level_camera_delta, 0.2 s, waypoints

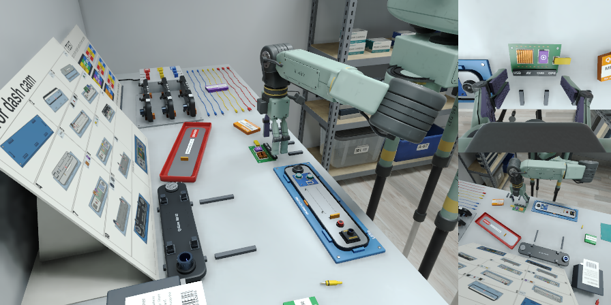R 119 472 836, 0 100 0, -25 0 97, 96. Base. Camera 507, -1 52 86, 100 2 0

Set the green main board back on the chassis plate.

R500509500 B500500500
